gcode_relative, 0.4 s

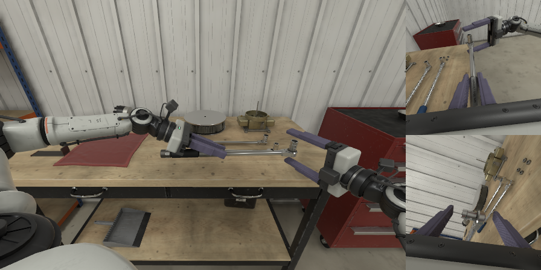R 663 191 140, 35 93 -6, 13 -11 -99, 100. L 492 340 132, 66 -62 -41, -68 -73 0, 21. Camera 135 65 419, 63 63 -45, 71 -71 0

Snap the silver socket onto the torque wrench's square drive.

T1 G91 G1 X0.7 Y0.1 Z-0.4 A4.7 B6.1 C-1.9 S60.2
T2 G91 G1 X0.0 Y0.0 Z0.0 A0.0 B0.0 C0.0 S0.4
